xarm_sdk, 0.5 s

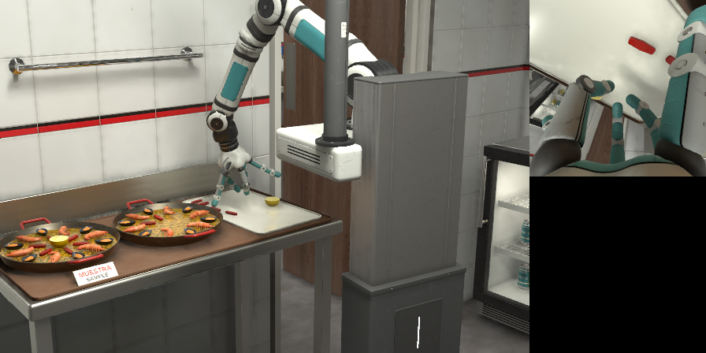R 585 94 81, 6 -34 -94, 99 -11 10, 28, tips 0 -22 147, 111 -36 131, 13 17 147, -13 18 146, -112 -36 130. Base. Camera -1373 1090 705, 85 -46 -26, -48 -88 0
arm.set_servo_cartesian([585.2, 93.6, 81.1, 173.7, 18.9, 81.4])
arm.set_gripper_position(149)
arm.move_thumb(0.0, -21.9, 146.7)
arm.move_index(111.2, -36.1, 130.7)
arm.move_middle(13.2, 17.3, 146.6)
arm.move_ring(-13.1, 17.5, 146.3)
arm.move_little(-111.8, -36.3, 130.1)
base.move(0.0, 0.0, 0.0)

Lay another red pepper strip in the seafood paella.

arm.set_servo_cartesian([593.2, 109.7, 82.2, 175.0, 15.3, 102.6])
arm.move_thumb(0.0, -21.7, 146.7)
arm.move_index(112.6, -36.6, 129.1)
arm.move_middle(12.8, 16.9, 146.6)
arm.move_ring(-13.0, 18.2, 146.3)
arm.move_little(-113.9, -37.0, 127.9)
